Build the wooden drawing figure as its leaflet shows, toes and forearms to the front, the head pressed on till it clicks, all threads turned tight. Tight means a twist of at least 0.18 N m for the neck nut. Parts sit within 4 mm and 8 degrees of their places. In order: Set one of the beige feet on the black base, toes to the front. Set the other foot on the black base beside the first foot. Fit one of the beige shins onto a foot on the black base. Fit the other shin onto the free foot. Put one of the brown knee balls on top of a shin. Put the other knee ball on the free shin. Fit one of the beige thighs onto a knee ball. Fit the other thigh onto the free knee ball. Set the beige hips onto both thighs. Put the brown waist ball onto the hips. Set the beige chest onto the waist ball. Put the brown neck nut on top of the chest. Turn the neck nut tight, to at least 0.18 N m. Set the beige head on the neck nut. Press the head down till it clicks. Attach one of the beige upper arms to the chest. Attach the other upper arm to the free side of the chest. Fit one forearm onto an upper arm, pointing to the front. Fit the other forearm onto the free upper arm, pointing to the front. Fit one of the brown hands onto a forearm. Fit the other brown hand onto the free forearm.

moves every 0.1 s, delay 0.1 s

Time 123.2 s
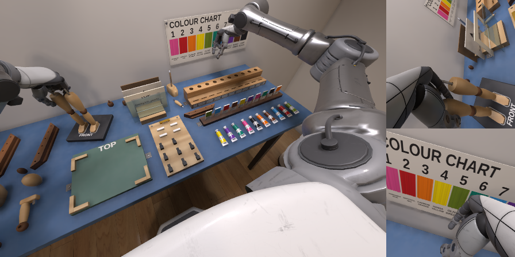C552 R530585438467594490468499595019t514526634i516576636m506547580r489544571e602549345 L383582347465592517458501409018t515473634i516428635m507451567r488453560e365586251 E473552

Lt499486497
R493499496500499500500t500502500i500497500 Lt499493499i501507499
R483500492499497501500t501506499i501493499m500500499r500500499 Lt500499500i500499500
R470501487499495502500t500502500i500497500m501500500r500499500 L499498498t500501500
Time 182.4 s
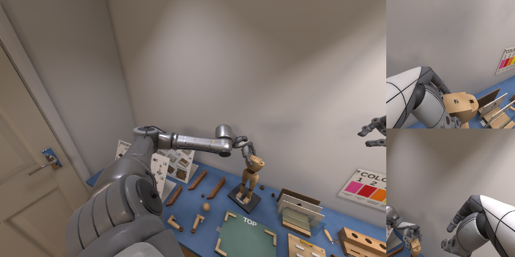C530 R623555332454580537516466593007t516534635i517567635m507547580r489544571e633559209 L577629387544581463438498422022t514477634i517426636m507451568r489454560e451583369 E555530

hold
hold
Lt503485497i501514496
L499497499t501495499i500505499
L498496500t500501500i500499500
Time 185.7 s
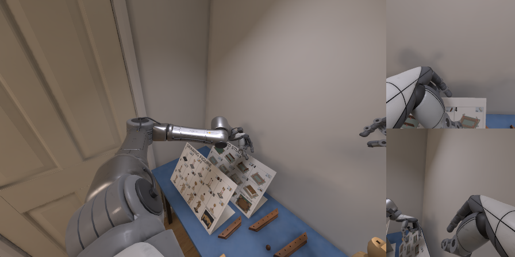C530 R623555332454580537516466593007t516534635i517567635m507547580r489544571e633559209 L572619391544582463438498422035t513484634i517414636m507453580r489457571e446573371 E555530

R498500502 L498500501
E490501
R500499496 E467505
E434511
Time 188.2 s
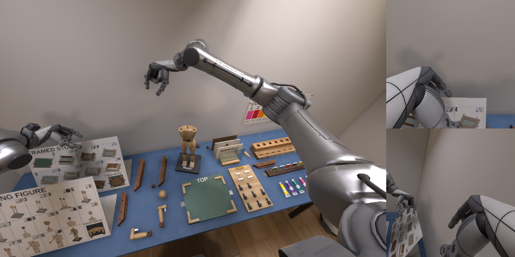C542 R461574389460590484416471546025t514522634i516580635m507547580r489544571e576563343 L374614357551582527549498413035t513484634i517414636m507453580r489457571e347568232 E487542

R526548511509500491500e513513495
R527548511509500491500e514513494
R527548511509500491500e512514494
R527549511509501492500
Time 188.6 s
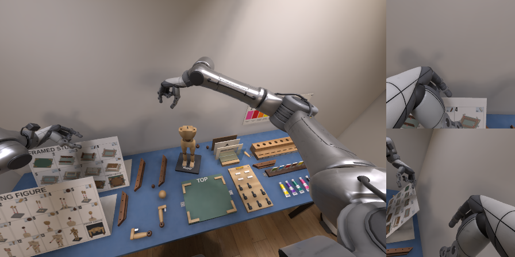C542 R471592394470595494413476543027t514521634i516581635m507547580r489544571e581567341 L374615357551581527549498413035t513484634i517414636m507453580r489457571e347568232 E487542

R527548512509501492500
R526548511509500491500
R526549511509500491500
R526549511509501491500
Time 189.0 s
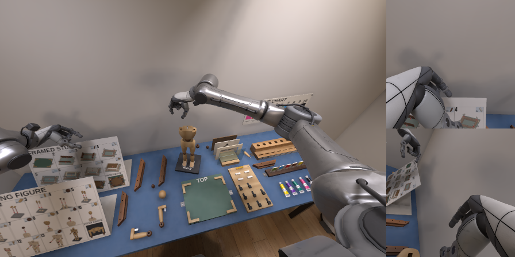C542 R483615400483598508410482540027t514521634i516581635m507547580r489544571e587576337 L374615357551582527549498413035t513484634i517414636m507453580r489457571e347568232 E487542

R526549511509501491500
R526549511509500491500
R526549512509500492500
R526549511509500492500
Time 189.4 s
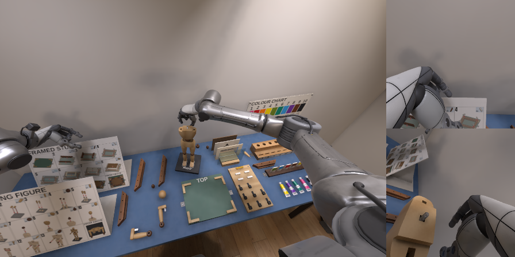C542 R492633405494598518409488539027t514521634i516581635m507547580r489544571e589583334 L374615357551582527549498413035t513484634i517414636m507453580r489457571e347568232 E487542

R526549511509501491500
R524551510510501491500
R520552508510501491500
R512555504509500491500
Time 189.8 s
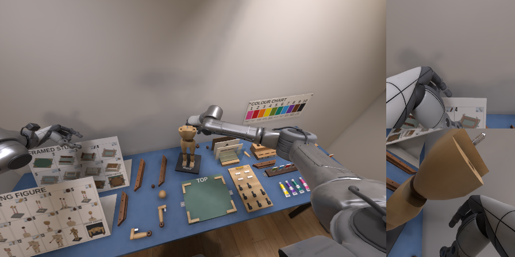C542 R502654410506595531408494539027t514521634i516581635m507547580r489544571e589592330 L374615357551582527549498413035t513484634i517414636m507453580r489457571e347568232 E487542

R506555502509500492500
R502551501508500494500
R502546502506501496500
R503536504503501498500
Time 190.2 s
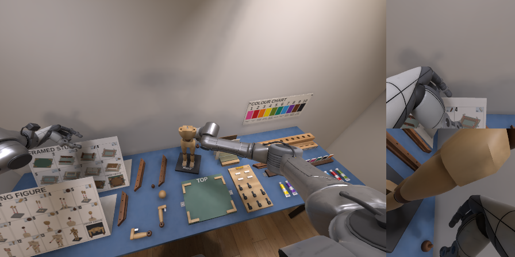C542 R505675412516590540408500538027t514521634i516581635m507547580r489544571e582605325 L374615357551582527549498413035t513484634i517414636m507453580r489457571e347568232 E487542

R504527505
R503514504501500500500
hold
R501499500
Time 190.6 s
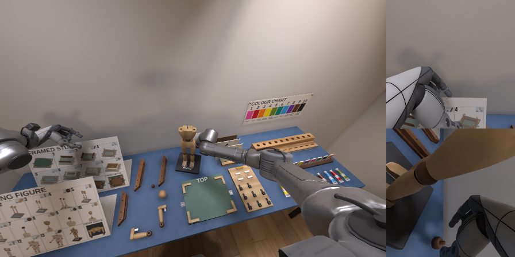C542 R506685414518589542408500538027t514521634i516581635m507547580r489544571e576611322 L374615357551582527549498413035t513484634i517414636m507453580r489457571e347568232 E487542

hold
R501500500t500502500i500498500
R502507503t501505501i500495500
R504515506t500506499i500494499m500500499
R505517507t500500501i500499500m499500500
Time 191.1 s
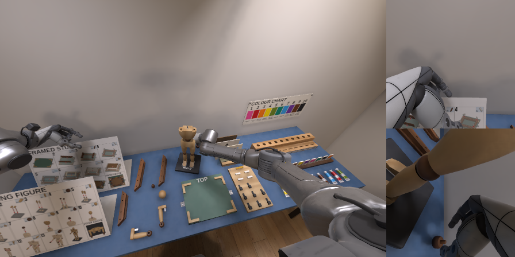C542 R507688416517589542408500538020t514525634i516576635m507547580r489544571e573611323 L374615357551582527549498413035t513484634i517414636m507453580r489457571e347568233 E487542

R505516507t500499500i500499500
R504515506t501508499i501492499m500500499r500500499
R504513505t500501500i499499500m500499500r500500501
R503507503i499501500m500500501
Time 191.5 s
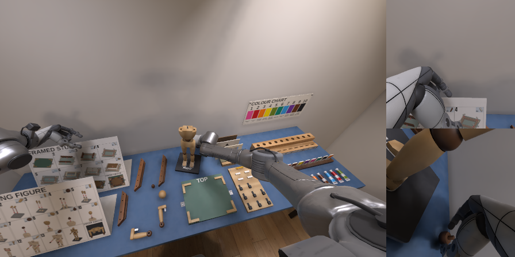C542 R508695418517589542408500538015t515529634i517572635m507547580r489544571e569612323 L374615357551582527549498413035t513484634i517414636m507453580r489457571e347568232 E487542

Rm500500501r500500501
Rt500499500
R501499498
Rt500503500i500499500
Rt501505500i500496500
Rt501505500
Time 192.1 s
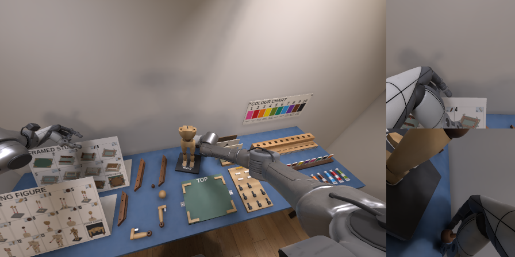C542 R508696419517589542408500538017t515527634i516575635m507547581r489544572e566612324 L374615357551582527549498413035t513484634i517414636m507453580r489457571e347568232 E487542

Rt501505500i500496500
Ri500496500
Rt500503499r500500499
Rt500509497i501490497m500500497r500500497
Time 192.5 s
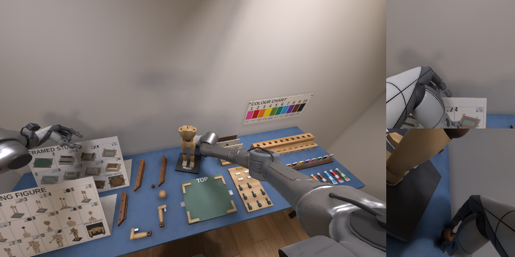C542 R508696419517589542408500538012t515531634i516572636m507547580r489544572e566612324 L374615357551582527549498413035t513484634i517414636m507453580r489457571e347568232 E487542

Rt501515495i502485495
R501497499t501516495i503484495m500500496r500500497
R501486499t501517495m500500497r500500497
R501474498t501517496m500500497r500500497
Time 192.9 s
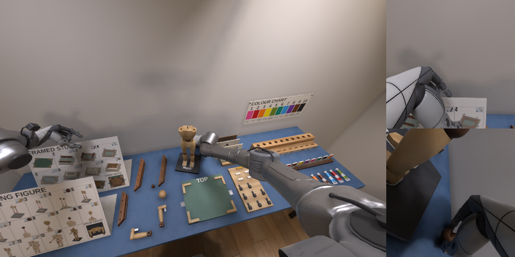C542 R508696419518589542408500538010t516532634i517569635m507547577r489544568e567611324 L374615357551582527549498413035t513484634i517414636m507453580r489457571e347568232 E487542

R502466498t501516496m500500497r500500497e521484508
R501462498500499500500t501516495m500500497r500501497e520480511
R501453499499498500500t501516495m500500497r500501497e522475512
R500446499499498500500t501516495m500500497r500501497e522472513
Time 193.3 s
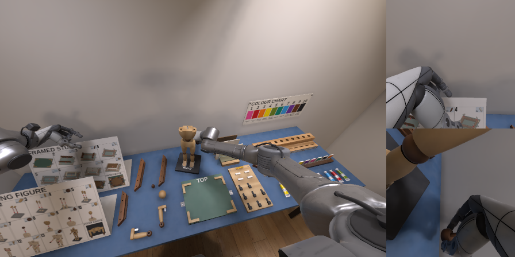C542 R508682419517589543407500538010t516532634i517570635m507547573r489544564e577604327 L374615357551582527549498413035t513484634i517414636m507453580r489457571e347568232 E487542

R501442499500497500500t501516495m500500497r500501497e522467514
R501441497500497500500t501516495m500500497
R500440494499497500500t501516495m500501498r500501499
R497441491499497500500t501516495m500501498r500501499
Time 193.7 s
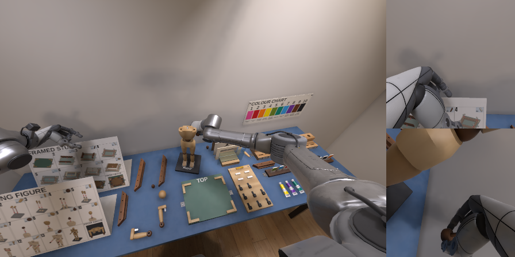C542 R508662419516589543406500535010t516532634i517570635m507547569r489545561e586595330 L374615357551581527549498413035t513484634i517414636m507453580r489457571e347568232 E487542

R494444485499497500500t501516495m500501499
R492446479499497501500t501516495
R489449472499497501500t502516495
R487452467499497500500
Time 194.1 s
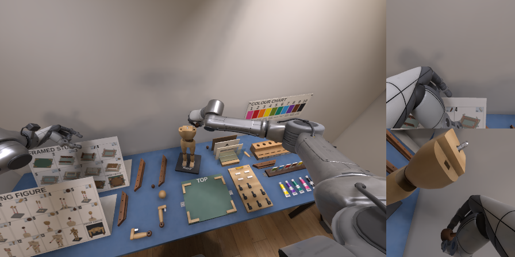C542 R505636412514589544405500530011t516532634i517570635m507548568r489546560e595581332 L374615357551581527549498413035t513484634i517414636m507453580r489457571e347568232 E487542

R485456463499496500500
R484458461499497500500
R484460459499497500500
R484462459500497500500
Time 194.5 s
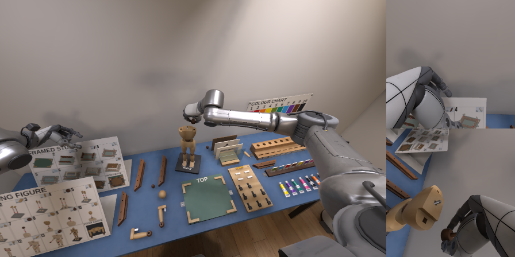C542 R499618397512589544403500526011t516532634i517570635m507548568r489546560e598574333 L374615357551581527549498413035t513484634i517414636m507453580r489457571e347568232 E487542

R486470464500497500500e498485505
R488480471499498500500
R493499482
R497512492
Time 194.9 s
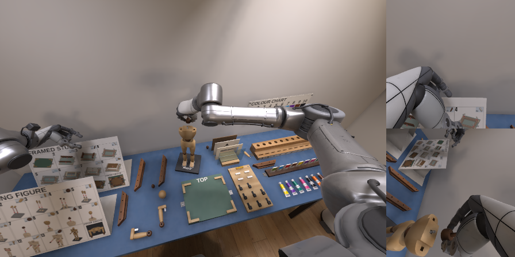C542 R494608385511589545403500523011t516532634i517570635m507548568r489546560e598570335 L374615358551581527549498413035t513484634i517414636m507453580r489457571e347568233 E487542

R501514499
hold
hold
hold
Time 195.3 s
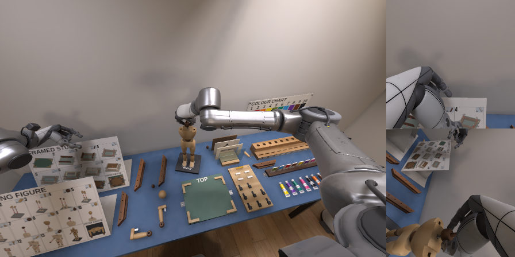C542 R493612383511589544403500523011t516532634i517570635m507548568r489546560e597573334 L374615357551582527549498413035t513484634i517414636m507453580r489457571e347568232 E487542

hold
hold
R502500499501500500500
R503501500502500501500
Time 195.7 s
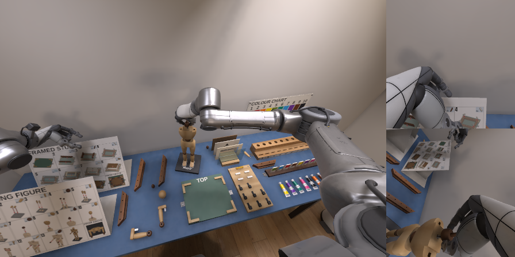C542 R493612383511589544403500523011t516532634i517570635m507548568r489546560e597573334 L374615357551582527549498413035t513484634i517414636m507453580r489457571e347568233 E487542

R503503499
R502504499
R501505499
R501505499
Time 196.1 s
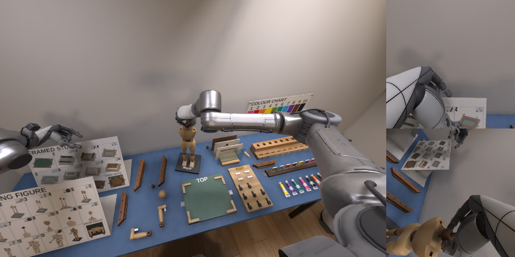C542 R493614384510589545403499523011t516532634i517570635m507548568r489546560e598574333 L374614357551582527549498413035t513484634i517414636m507453580r489457571e347568233 E487542

hold
hold
hold
R501500499
R501501499
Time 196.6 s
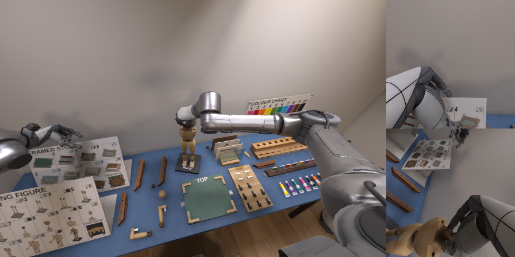C542 R493615383510589545403499523011t516532634i517570635m507548568r489546560e598575333 L374615357551582527549498413035t513484634i517414636m507453580r489457571e347568233 E487542

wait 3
Rt502508498i501493498
R501498499t500499500i500499500
R501497498i500501500
R501494497
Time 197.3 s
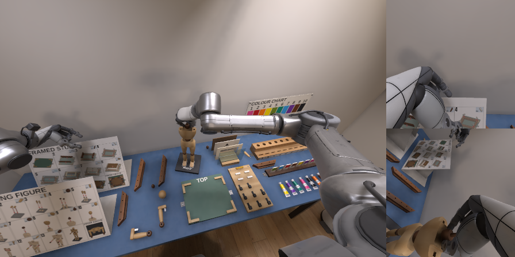C542 R493615383510589545403499523012t515531634i517570635m507548568r489546560e598575333 L374615357551582527549498413035t513484634i517414636m507453580r489457571e347568232 E487542

R500488493t500500499i500501500
R499482490t500499500i500501500
R499475489498501500500t499494500i500506500m500499503r500499503
R500472491495502501500t498491500i499509500m500499506r500498506
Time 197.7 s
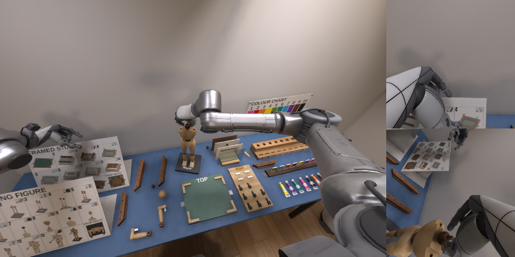C542 R492610381510589545403499523014t515530634i517572635m507548568r489546560e597572334 L374615357551582527549498413035t513484634i517414636m507453580r489457571e347568232 E487542

R501474497490504503500t499492500m500500506r500498508
R501479504486506505500m500500507r500498507
R502483508484507505500m500500506r500499505
R503484509483507505500m500499505
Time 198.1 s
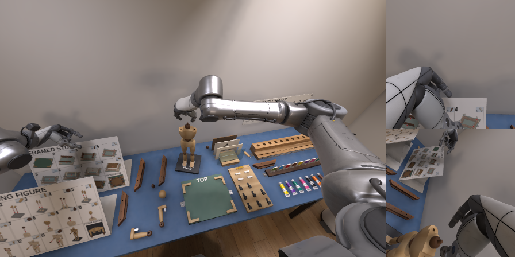C542 R492601380508595531404499529026t514522634i516580635m507547576r489543569e597565336 L374615358551582527549498413035t513484634i517414636m507453580r489457571e347568233 E487542

R503484509483507506500
R503486508484507506500r500500501
R503495507486506505500
R502506505489505503500
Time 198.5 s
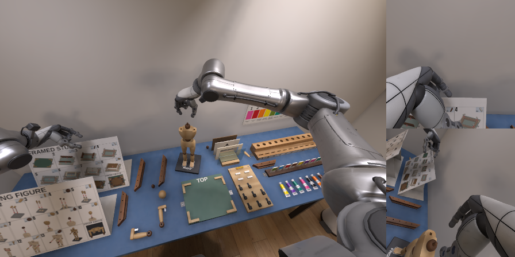C542 R493596383502600507408499539026t514521634i516580635m507547580r489543571e595561337 L374615357551582527549498413035t513484634i517414636m507453580r489457571e347568232 E487542

R502518502494503502500
R502521500
R502515499
hold
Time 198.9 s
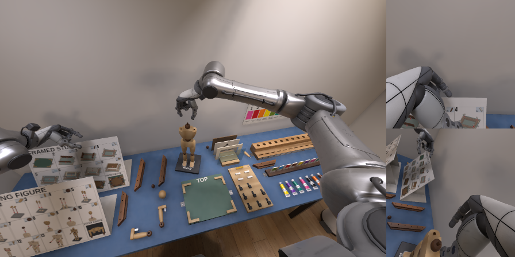C542 R493603384500600499409500542026t514521634i516580635m507547580r489543571e595565336 L374615357551582527549498413035t513484634i517414636m507453580r489457571e347568232 E487542

R501500499
hold
R501501499t500501500i500499500
R502508499t501504500i500496500
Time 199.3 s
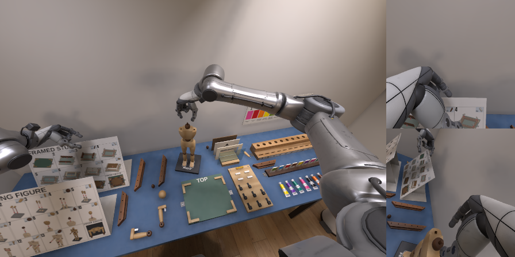C542 R493603384500600500409500542026t514521634i516580635m507547580r489543571e595565337 L374615357551582527549498413035t513484634i517414636m507453580r489457571e347568232 E487542

R503516499
R503520499t500501500i500499500
R502519499t500506499i500495499m500500499r500500499
R502517499500500500500t500501500i500499500m500501501r500501500
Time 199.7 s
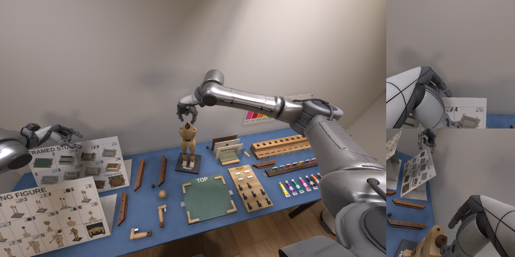C542 R493610384500600499409500542021t514524634i517577635m507547580r489543571e595569336 L374615357551582527549498413035t513484634i517414636m507453580r489457571e347568232 E487542

R502516499t500503500i500497500m500501500
R501510499t500508499i501491499m500500498r500500498
Rt500499500i500501500m499500500r500499500
Rt499497501i499503501
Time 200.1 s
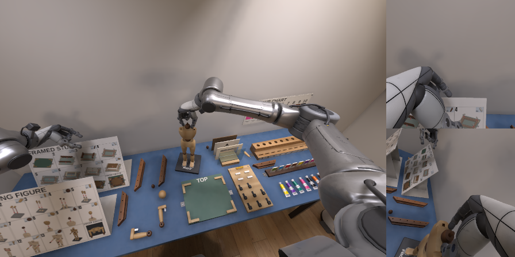C542 R493615384500600499409501542012t515530633i517570635m507547578r489544570e595572335 L374615357551582527549498413035t513484634i517414636m507453580r489457571e347568232 E487542

Rt499495501m500500502
Rt500499501i500500501
Rt501504500i500495500
Rt501506500i500493500
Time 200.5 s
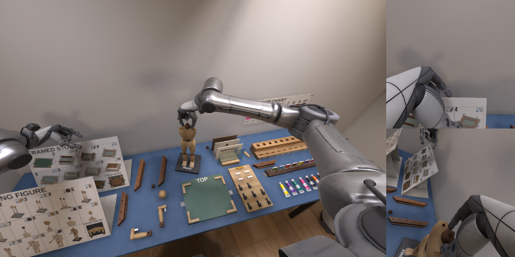C542 R493615384500600499409501542017t515527634i517574636m507547580r489543571e595572335 L374615357551582527549498413035t513484634i517414636m507453580r489457571e347568232 E487542

Rt501506500i500493500
Rt501504500i500494500
Rt500503499i500495498
Rt500508498i501490497m500500497r500501498
Rt501514496i502486495r500500497
Rt501515496m500500496r500500497
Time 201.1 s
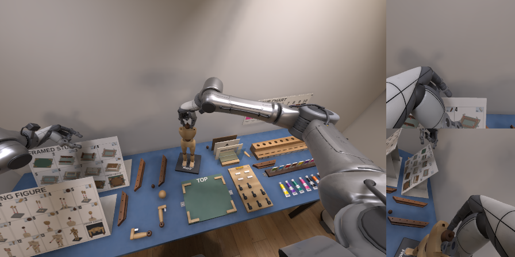C542 R493615384500600499409501542011t515530634i516568636m507547580r489543571e595572335 L374615357551582527549498413035t513484634i517414636m507453580r489457571e347568232 E487542

R502500499t501516496i502486496m500500497r500500497
Rt501515496m500500497r500500497
Rt501515496m500500497r500500497
Rt501515496i502485495m500500497r500501497
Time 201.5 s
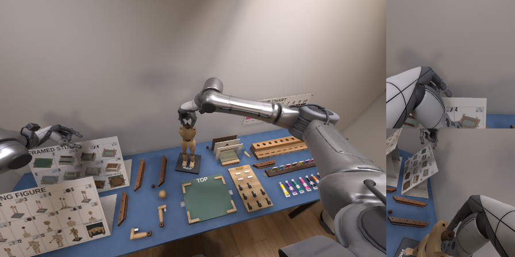C542 R493615384500600499409500542010t515531634i516568636m507547575r489543566e595572335 L374615357551582527549498413035t513484634i517414636m507453580r489457571e347568232 E487542

R501500499t501515496m500500497r500501497
Rt501515496m500500497r500501497
Rt501514496m500500497
Rt501515496m500500497r500501498
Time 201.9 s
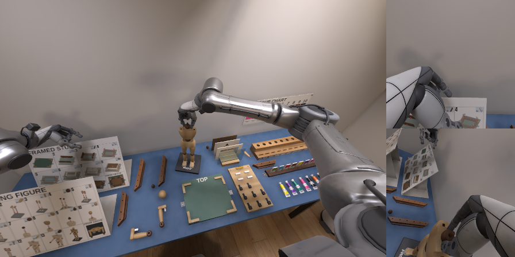C542 R493615384500600499409501542010t515531634i516568635m507547572r489544563e595572335 L374615357551582527549498413035t513484634i517414636m507453580r489457571e347568232 E487542

R501500499500506500500t501515496m500501497
R501500499500518500500t501515496r500502499
R502500498500531500500t501515496
R502500499500543500500t501515496
